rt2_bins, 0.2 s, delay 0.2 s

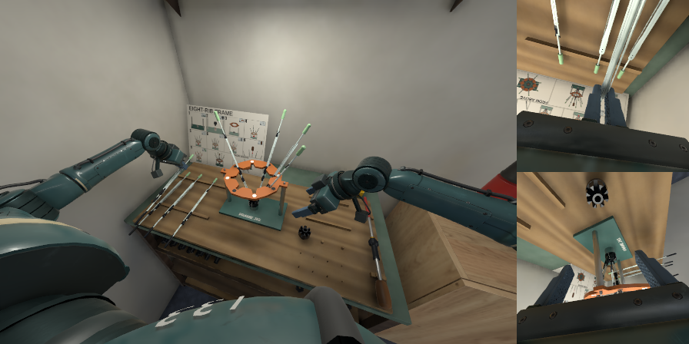R 479 7 935, 16 55 -82, -97 26 -1, 96. L 546 514 892, 50 2 -87, -5 100 -1, 8. Base. Head 19 40. Camera 110 28 1341, 72 25 -64, 33 -95 0

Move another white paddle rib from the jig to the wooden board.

0 128 128 128 128 128 128 32 126 132 103 127 132 125 255 128 128 128 128 128
